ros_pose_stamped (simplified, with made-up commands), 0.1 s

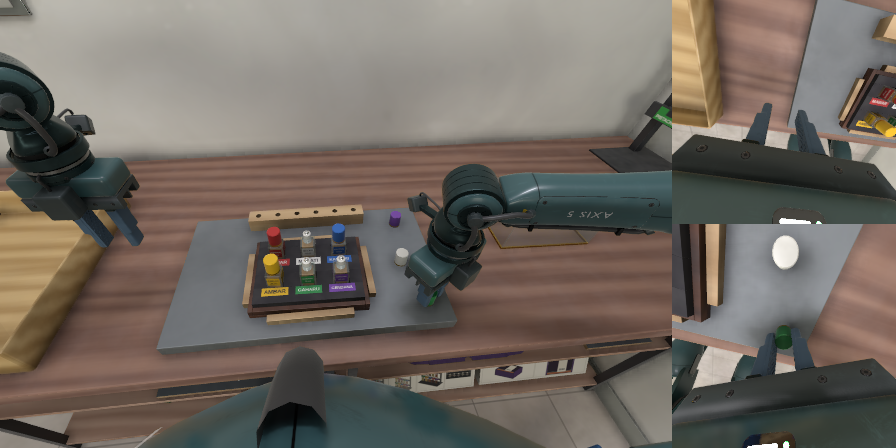R 355 -192 49, 0 0 -100, 50 -87 0, 21. L 430 278 161, 1 0 -100, -6 -100 0, 34. Base. Camera 110 -8 479, 70 -7 -71, -10 -99 0
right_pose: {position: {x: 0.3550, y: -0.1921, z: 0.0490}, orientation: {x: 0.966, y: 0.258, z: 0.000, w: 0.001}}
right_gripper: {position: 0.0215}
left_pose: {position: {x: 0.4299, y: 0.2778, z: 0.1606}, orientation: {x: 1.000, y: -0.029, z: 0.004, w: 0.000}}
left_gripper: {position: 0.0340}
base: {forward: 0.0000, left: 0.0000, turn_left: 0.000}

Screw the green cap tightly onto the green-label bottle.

right_pose: {position: {x: 0.3550, y: -0.1921, z: 0.0550}, orientation: {x: 0.965, y: 0.263, z: 0.000, w: 0.001}}
right_gripper: {position: 0.0000}
left_pose: {position: {x: 0.4299, y: 0.2777, z: 0.1606}, orientation: {x: 1.000, y: -0.028, z: 0.004, w: 0.000}}
base: {forward: 0.0000, left: -0.0001, turn_left: 0.000}
